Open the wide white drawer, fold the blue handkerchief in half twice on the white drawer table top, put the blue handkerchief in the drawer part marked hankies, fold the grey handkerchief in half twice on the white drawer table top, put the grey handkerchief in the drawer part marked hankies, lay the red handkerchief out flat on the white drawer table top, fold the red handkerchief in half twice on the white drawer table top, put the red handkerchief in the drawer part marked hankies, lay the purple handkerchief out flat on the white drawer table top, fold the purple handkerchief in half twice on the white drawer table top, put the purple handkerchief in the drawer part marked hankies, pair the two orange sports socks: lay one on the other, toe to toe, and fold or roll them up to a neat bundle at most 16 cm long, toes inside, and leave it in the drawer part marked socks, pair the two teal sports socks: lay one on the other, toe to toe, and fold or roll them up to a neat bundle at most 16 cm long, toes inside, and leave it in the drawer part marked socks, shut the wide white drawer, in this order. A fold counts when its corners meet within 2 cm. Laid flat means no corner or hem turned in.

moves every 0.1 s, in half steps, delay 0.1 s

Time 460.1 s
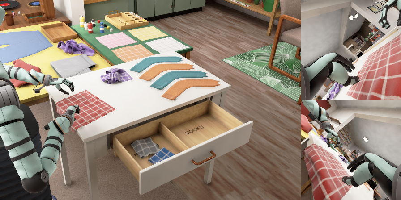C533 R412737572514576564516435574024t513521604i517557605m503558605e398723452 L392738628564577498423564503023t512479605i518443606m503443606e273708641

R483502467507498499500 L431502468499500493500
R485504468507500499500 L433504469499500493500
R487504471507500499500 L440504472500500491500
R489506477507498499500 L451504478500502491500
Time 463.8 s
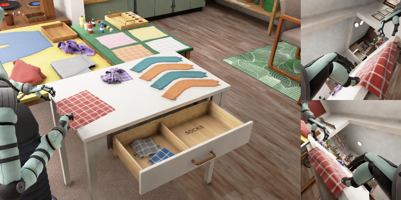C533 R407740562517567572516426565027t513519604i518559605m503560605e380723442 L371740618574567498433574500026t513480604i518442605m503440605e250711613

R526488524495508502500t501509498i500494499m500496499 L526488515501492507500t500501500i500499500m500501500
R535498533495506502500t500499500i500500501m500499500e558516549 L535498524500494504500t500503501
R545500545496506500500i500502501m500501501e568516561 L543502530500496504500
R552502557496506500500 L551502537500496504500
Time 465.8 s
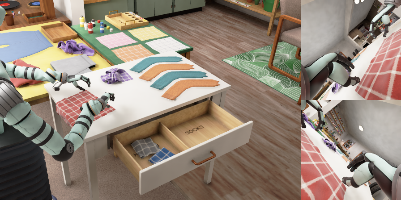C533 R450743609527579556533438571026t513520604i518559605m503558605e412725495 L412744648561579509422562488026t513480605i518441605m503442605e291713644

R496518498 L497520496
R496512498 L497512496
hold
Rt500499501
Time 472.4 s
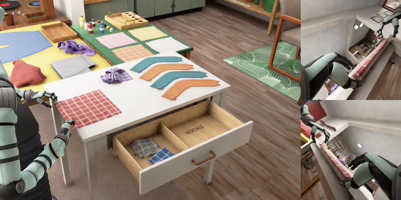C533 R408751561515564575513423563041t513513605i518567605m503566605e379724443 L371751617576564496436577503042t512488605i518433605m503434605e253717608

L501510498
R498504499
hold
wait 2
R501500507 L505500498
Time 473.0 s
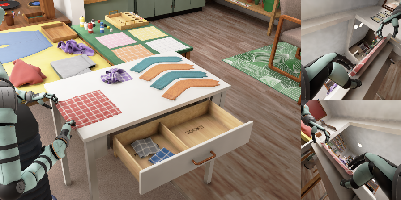C533 R408752562515564575513423563041t513513605i518567605m503566605e379725444 L372752616576565496436576503042t512488605i518433605m503434605e254718608

R504498515 L514500498
R504498518 L518500500
R503498517 L518498500
R503498517 L517498497
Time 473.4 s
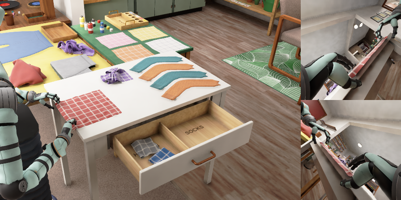C533 R409752565515564575513423563041t513513605i518567605m503566605e381726447 L375752617576564496436576503042t512488605i518433605m503434605e256719609

R504498515 L515496496
R501498507
L501500498
hold
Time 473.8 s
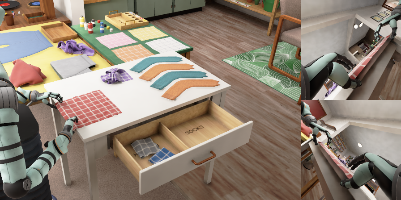C533 R410751568515564575513423563041t513513605i518567605m503566605e382727449 L378751617576565496435576503042t512488605i518433605m503434605e258720611

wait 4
R498502499 L497502496
hold
hold
hold
R498500495t500506500i500495500m500495500 L496500498t500493500i500505500m500505500
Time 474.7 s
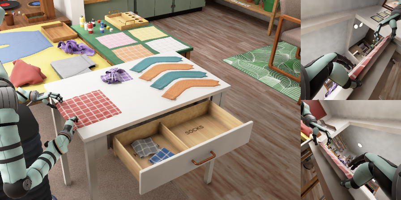C533 R410751568515564575513423563041t513513605i518567605m503566605e382727449 L378751616576565496436576503042t512488605i518433605m503434605e259720611

L494500499
R496500494t500506500i500494500m500495500 L492500498501502498500i500505500m500505500
R496500494t500505500i500494500m500495500 L492500498t500495500i500505500m500505500
R497500492t500505500i500494500m500495500 L494500499t500495500i500505500m500505500
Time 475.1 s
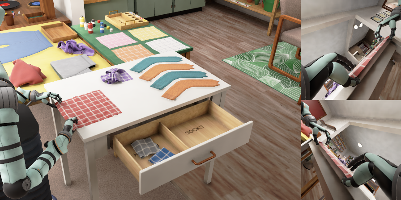C533 R409751567515564575513423563029t513519605i518560606m503560605e382727448 L377751616577564496436577504029t513481605i518439605m503440605e258720611

Rt500504500i500494500m500495500 L494500499t500495500i500505500m500505500
R496500494t500505500i500494500m500495500 L494500499t500495500i500505500m500505500
R496500494t500505500i500494500m500495500 L494500499t500495500i500505500m500505500
R496500494t500505500i500494500m500495500 L492500498t500494500i500505500m500505500
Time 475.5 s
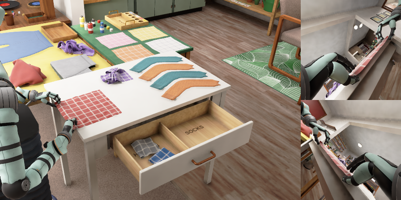C533 R409751566515564575513423563018t513524605i518554606m503555605e382726448 L377750617577564496436577504019t513476605i518445605m503445605e257719611

R496500494t500505500i500494500m500495500 L492500498t500494500i500505500m500505500
R496500494t500505500i500494500m500495500 L494502499498500499500t500494500i500505500m500505500
R496500494t500505500i500493500m500495500 L494502499t500494500i500505500m500505500
R496500494t500506500i500493499m500495500 L494500499t500494500i500505500m500505500
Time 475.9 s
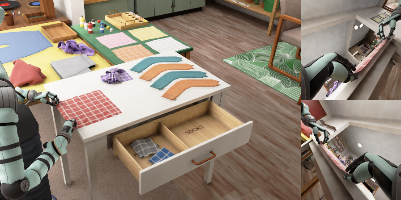C533 R409750565515564575513423563006t513529605i518547606m503549605e382726447 L375750617577564495436577504006t513469605i518451605m503451605e256719610

R496500494t500506500i500493498m500495500 L494500499t500494500i500506500m500505500
R498502495t500506500i500494498m500495500 Lt500493500i500506500m500505500
Rt500507500m500495500 Lt500493499i500507499m500506500
Rt500508499m500494500 Li500507498m500507499
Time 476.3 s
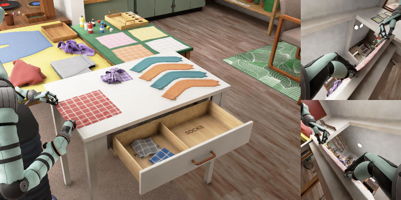C533 R409750564515564575513423563000t513534606i519542605m503543606e381725446 L375750617577564495436577504000t513466606i518455606m503455606e256719610

Rt500508498i499497499m500498499 Lt500489497i499506498m500504498
Rt501516495i498491497m500494497 Lt501482494i498509496m501505496
Rt502522492i497487494m501493496 Lt502476492i498513495m501507496
Rt502522492i498486494m501492496 Lt502475491i498514494m501508496
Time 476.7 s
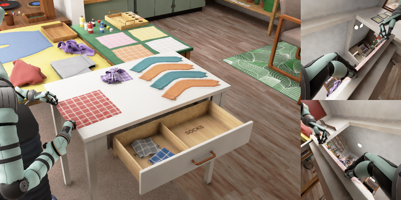C533 R409750564515564575513423563000t512536605i519541605m503542606e381725446 L375750617577564495436577504000t513467606i518457606m503457606e256719610

Rm501492496
hold
L496502498i494510495
Rt504522492 Li494509496
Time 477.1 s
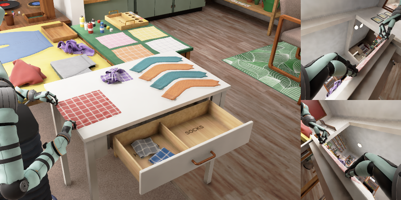C533 R409750564515564575513423563000t511536605i516540605m503542606e381725446 L375750617577564495436577504000t512462605i522460605m503458606e256719610

hold
hold
Li500514494
hold
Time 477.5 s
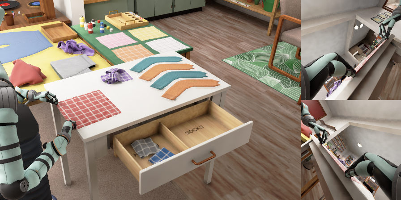C533 R409750564515564575513423563000t511536605i516540605m503542606e381725446 L375750617577564495436577504000t508462605i515457606m503457606e256719610

hold
Li496511495
hold
L498500499
R498492499496500503500 L500490500498500504500
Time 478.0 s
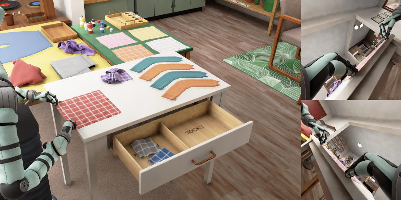C533 R409750564515564575513423563000t511536605i516540605m503542606e381725446 L375750617577564495436577504000t511460604i522460605m503457606e256719610

R502478501495500506500 L502476501496498507500
R507462504493500510500 L506462505496498513500
R510452507489500513500 L512452508494498517500
R516452513486502515500 L517452511490498520500
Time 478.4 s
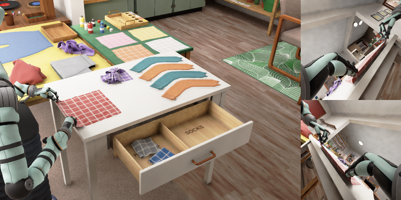C533 R410743566510570571518428567000t511536605i516540605m503542606e390722445 L377742618570571494429571500000t511459604i522459605m503457606e256713621

R523454516484502519500 L522454513487498522500
R529456519483502521500e607464536 L527456518488498523500e571434622
R532458521483504521500e606460544 L531460522488498523500
R535460524483504521500 L535462524488498525500
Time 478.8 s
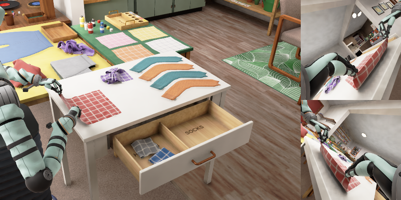C533 R416734569502578563528440574000t510536605i516540605m503542606e404718448 L382734621559580488419559493000t511459604i522459605m503457606e263703639

R535462524482502522500 L535462524488498528500
R535464524482502522500 L535464524488498528500
R538466526480502521500 L537466525488498528500
R538472528479502523500 L536472527487498527500
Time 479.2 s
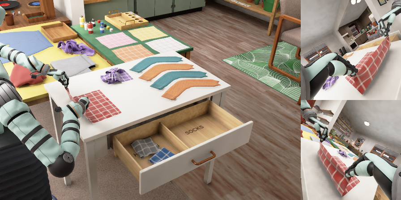C533 R424726575489585552539456581000t510536605i516540605m503542606e422708457 L390726627542589482409540487000t512459604i522459605m503457606e279685657

R538480526479502523500 L538480528486498529500
R538488526479502523500 L538486526488498530500
R540492527479502523500 L541490525488500530500
R539496529479500523500 L541496525486500529500
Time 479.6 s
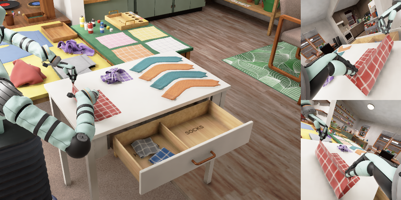C533 R433723581474589538546477586000t510536605i516540605m503541606e435695467 L399723633522594473403517482000t512458604i522458606m503457606e294670664

R539502529479500523500 L543500526487500527500
R539512529480500521500 L543510526489500526500
R541522529483500521500 L543520526489500526500
R538528528483500521500 L539528524488500525500
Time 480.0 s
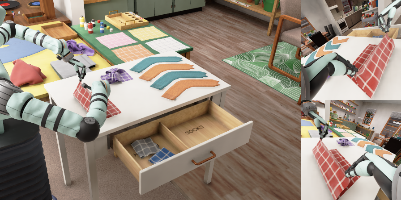C533 R442724588458587524548499587000t510537605i516540605m502542606e442685479 L408724640502593464402495482000t512457604i522458606m503458606e309665665

R535532524482500518500 L537532521488500523500
R531536522486500515500 L533536519492500521500
R528542521486502515500 L530540517493500519500
R525544517487502513500 L528542516494500517500
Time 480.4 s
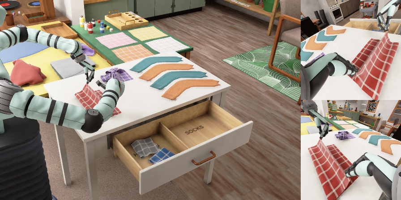C533 R450732593446583514547517587000t510537605i516539604m502542606e443685491 L416731645486589456404476483000t512457604i522458606m503458606e323670663

R523544516490500511500 L525544517495500515500
R521544515491500509500 L522544513496500512500
R522542513493500505500 L519542512497500510500
R515534510496500503500i500489495 L513534509499500506500
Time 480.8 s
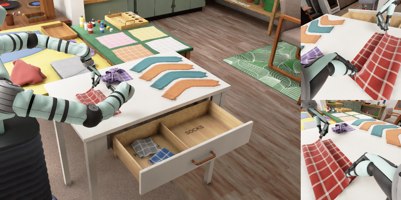C533 R456741598438578507545528585000t509537605i516539604m502542607e440689504 L422741649475584451408465486000t512457604i522458606m503458606e336676658

R507524504496500503500 L507526504500500504500
R499512497 L500514500
hold
hold
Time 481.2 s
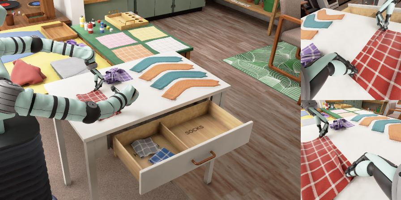C533 R459747599436576505544532584000t510538605i517539604m502542607e437690513 L425746651472582450409461486000t512454603i521461604m503460605e342680654

Lt502489495
hold
hold
hold
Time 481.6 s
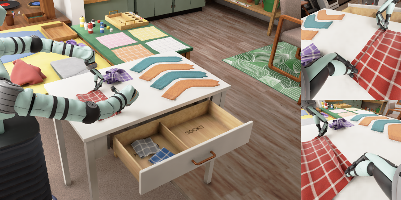C533 R459747599436577505544531584000t510538605i517539604m502542607e437690513 L424746651473583451409461486000t512452602i521461604m504462604e342680654

R491494496
hold
hold
R490486497502500496500 L496488496502500496500
R492478498505500494500 L497480496504500493500
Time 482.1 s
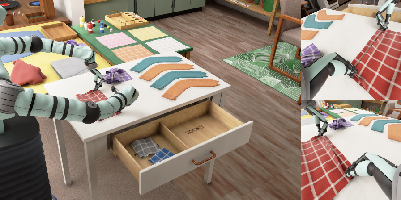C533 R459746599436577505544531584000t510538605i517539604m502542607e437690513 L425746651473583451409462486000t512452602i521461604m504463603e342680654

R495474497507500490500 L498478499506498492500
R496474498508500488500 L500476500508498488500
R502478501510500485500 L506480501510500485500
R507486504512500481500 L509488504512500481500
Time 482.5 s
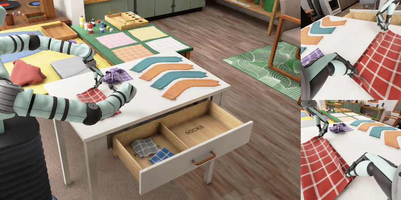C533 R459742600442581509546523586000t510538605i517539604m502542607e439689509 L426741651480587455406470484000t512452602i521461604m504464603e339678656

R509498504511500483500 L508498506511500483500
R507508504510500485500 L508508506509500487500
R504514502508500488500 L505518503508500488500
R500518500506502492500 L501522498507500490500e528522480
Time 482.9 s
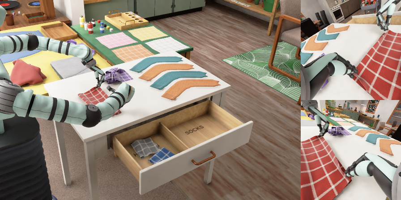C533 R462743602453587515548511587000t510538605i517539604m502542607e439690506 L429742654490592461403482483000t512452602i521461604m504464603e337679657

R497518496505502494500 L499518497
R496510496 L496510498502498496500
R496504496 L496504496
L496500496503500499500
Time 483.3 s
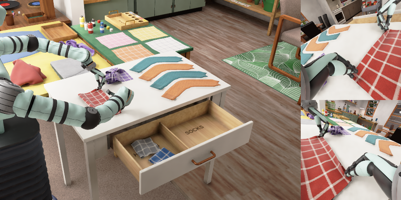C533 R463746603455588518549507587000t510538605i517539604m502542607e438693506 L430746654494593463403486482000t513452602i521461604m504464602e336681657

hold
hold
hold
hold
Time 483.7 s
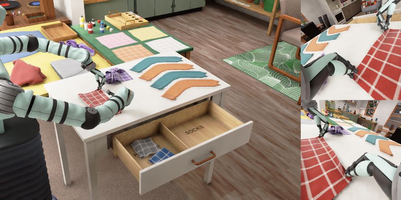C533 R463746603455588518549507587000t510538605i517539604m502542607e438693506 L430746654494593464403486482000t513452602i521461604m504465602e336680657

hold
R496496496t505515494i499493496m501494496 Lt501494497i496507497m500497501
R496494496t503500499i500504500m501503498 L496496496t500508501i497497500m500489503
R496492496t503488501i501514502m501510499 L496494496t500523503i497486501m499484503
Rt503481501i501516502m501510499 Lt500526503i499484501m499479504
Rt504480500i500513501m501513499 L497496496i499485501m500481505
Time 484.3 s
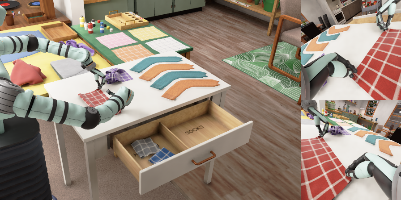C533 R463746603455588518549507587000t510538604i517543605m503547606e438693506 L430746654494593464403486482000t513453601i519458605m504463600e336680657

Rt501490499i500508499m500508499 Li500486502
Ri500504499m500504500 Li499494500m500488503
Li499498500
Lt500503500m500498500
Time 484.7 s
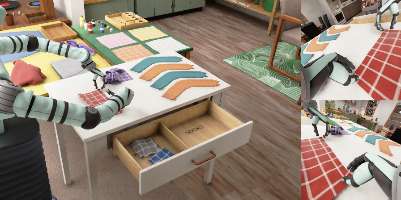C533 R463746603455588518549507587024t513521604i518557605m503558605e438693506 L430746654494593464403486482021t513477605i518443605m504444605e336680657

R496496496
R499496497 L498496499t500501500
R504494500 L504496502
R507492504 L507494504
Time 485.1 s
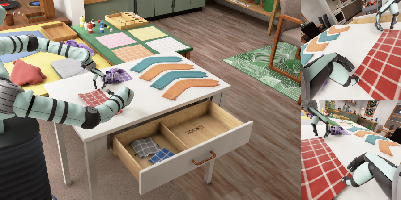C533 R463746603455588518549507587025t513521604i518557605m503558605e438692507 L430745654494593464403486482024t513479604i518443606m504443605e337680657

R509490504501500498500 L509492504
R507486504503500495500 L510488503503500495500
R503482499505500489500 L506482501507500490500
R499478497506502487500 L500478500508500488500
